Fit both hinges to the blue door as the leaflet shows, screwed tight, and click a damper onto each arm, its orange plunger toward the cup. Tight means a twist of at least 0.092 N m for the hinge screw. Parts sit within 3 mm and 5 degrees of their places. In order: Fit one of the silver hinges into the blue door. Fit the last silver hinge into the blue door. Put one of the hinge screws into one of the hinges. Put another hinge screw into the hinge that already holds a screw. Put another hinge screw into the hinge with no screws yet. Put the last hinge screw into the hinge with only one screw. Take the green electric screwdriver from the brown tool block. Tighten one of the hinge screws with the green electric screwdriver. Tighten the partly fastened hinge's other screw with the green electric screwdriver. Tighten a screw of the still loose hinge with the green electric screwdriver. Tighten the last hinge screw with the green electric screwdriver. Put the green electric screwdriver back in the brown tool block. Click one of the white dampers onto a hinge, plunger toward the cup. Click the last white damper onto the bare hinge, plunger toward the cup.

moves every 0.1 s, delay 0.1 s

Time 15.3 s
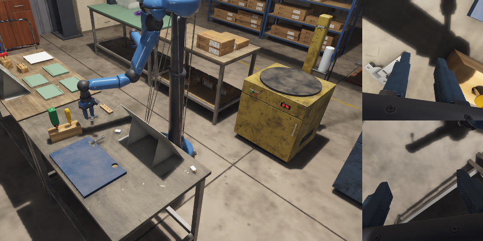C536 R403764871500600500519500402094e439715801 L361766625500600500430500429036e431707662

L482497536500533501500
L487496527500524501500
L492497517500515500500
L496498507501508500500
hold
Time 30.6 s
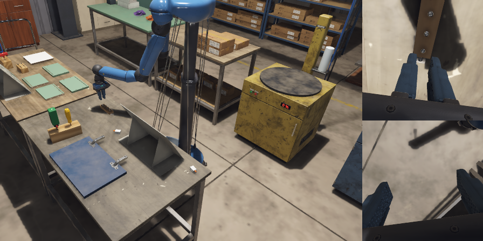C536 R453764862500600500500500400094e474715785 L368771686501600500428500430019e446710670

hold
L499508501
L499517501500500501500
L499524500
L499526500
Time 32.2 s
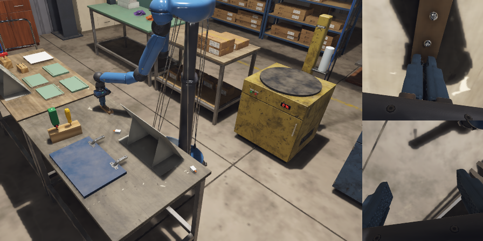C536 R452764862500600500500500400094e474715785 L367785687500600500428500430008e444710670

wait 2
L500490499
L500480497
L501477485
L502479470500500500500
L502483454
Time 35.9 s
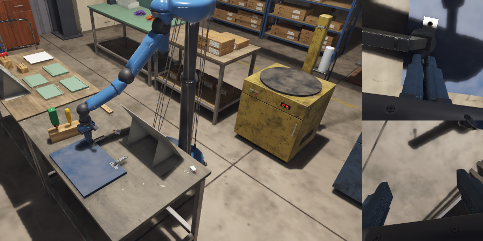C536 R453765862500600500500500400094e474715785 L371783580499600500428499430008e428691624

hold
hold
hold
L501499500
L500498500
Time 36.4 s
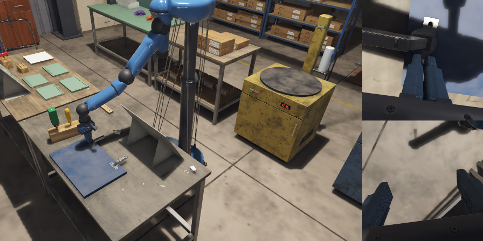C536 R452764862500600500500500400094e474715785 L371783580500600500428500430008e429692624

hold
hold
hold
hold
L500493499
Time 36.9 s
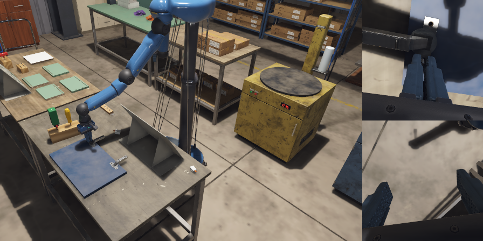C536 R452764862500600500500500400094e474715785 L371783580500600501428500430008e429692624

L500488499
L500488500
L501490501
L500493501
hold
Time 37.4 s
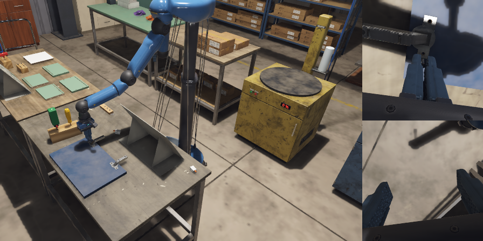C536 R452764862500600500500500400094e474715785 L371777580500600500428500430008e431695626

L500500500
hold
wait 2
L500506499
L500512499
L500512499
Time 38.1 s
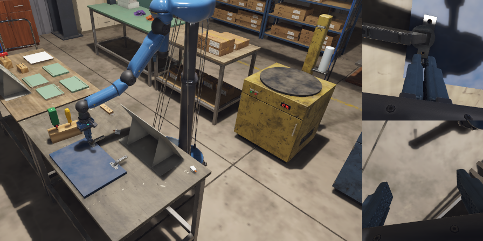C536 R453764862500600500500500400094e474715785 L371778580500600501428501430008e431694626

L501510500
L500507500
L500505500
L500505500
L500505500
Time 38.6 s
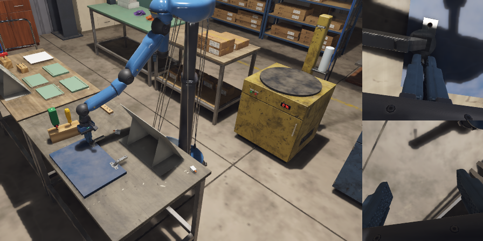C536 R452764862500600500500500400094e474715785 L371783579500600501428500430008e428691624

hold
hold
L500501500
L500498500
hold
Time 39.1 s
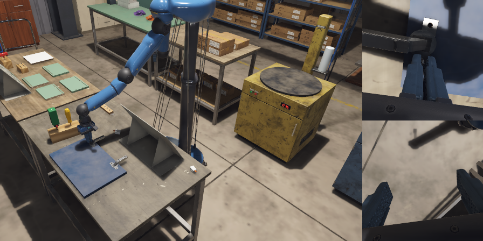C536 R453765862500600500500500400094e474715785 L371784579500600500428500430008e428691623

hold
hold
L500499500500500500512
L500500500
hold
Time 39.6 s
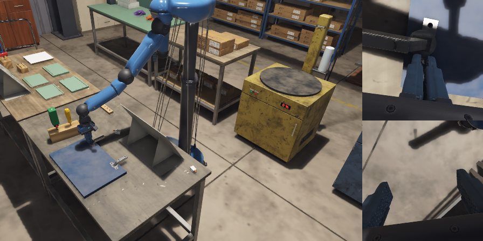C536 R452764862500600500500500400094e474715785 L371784579500600501428501430008e428691624

hold
hold
hold
hold
hold
L500490500
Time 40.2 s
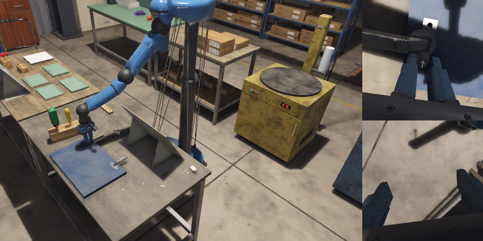C536 R452764862500600500500500400094e474715785 L371784579500600501428501430020e428691623

L500480501
L501477510
L501480521
L501485538
L501489553
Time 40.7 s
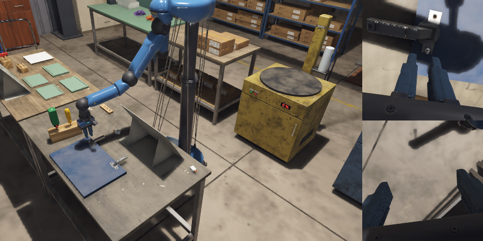C536 R452764862500600500500500400094e474715785 L371775584500600500428500430020e434698630

L501493561
L501496564500500500500
L501498564
L502500563
L501501563
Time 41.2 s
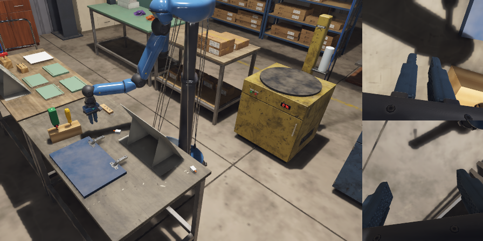C536 R452764862500600500500500400094e474715785 L372771616500600500428500430020e445709648

L501502563
L501503563
L501503563
L501505563
L501506563
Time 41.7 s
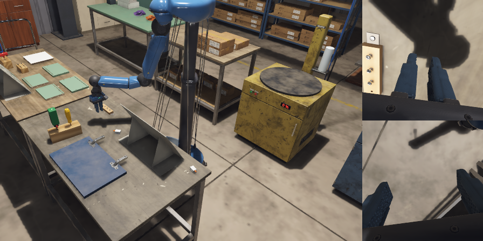C536 R452764862500600500500500400094e474715785 L372772650500600500428500430020e452713659

L501510559
L501513552
L500517536
L500519520
L500520508
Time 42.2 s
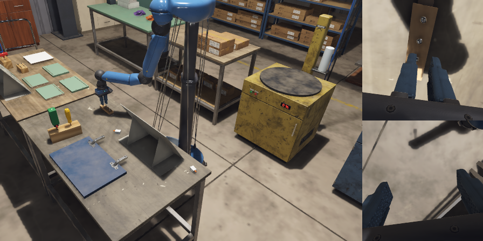C536 R452764862500600500500500400094e474715785 L373778679500600500428500430020e452713667

L500517502501500500480
L500510500
hold
hold
hold
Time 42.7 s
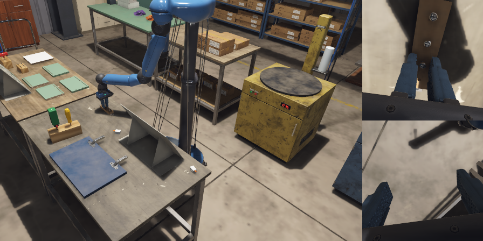C536 R452764862500600500500500400094e474715785 L373785681500600501428501430017e451712667

hold
hold
hold
L500491499
L500482497
L502480488
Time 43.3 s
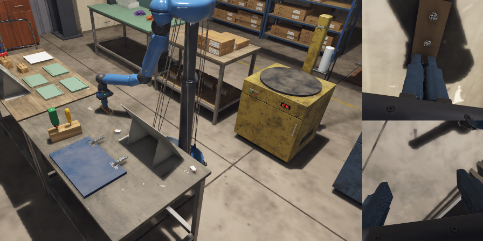C536 R452764862500600500500500400094e474715785 L373782681500600501428500431008e451713667

L503483475
L504486460
L504489447
L503491441499500500500
L503493440
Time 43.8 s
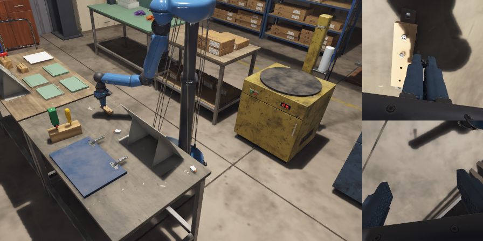C536 R453764862500600500500500400094e474715785 L374775664500600501428501430008e454714663

L503495440
L503495439
L503496439
L502496439
L502496439
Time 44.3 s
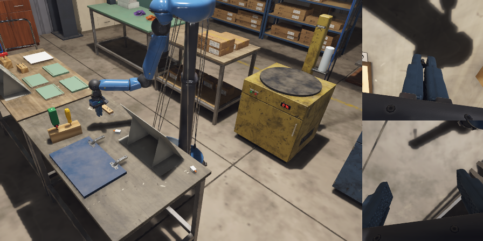C536 R452764862500600500500500400094e474715785 L376772631500600501428500430008e452713654

L502497439
L502498439
L502498439
L503499440
L505501441
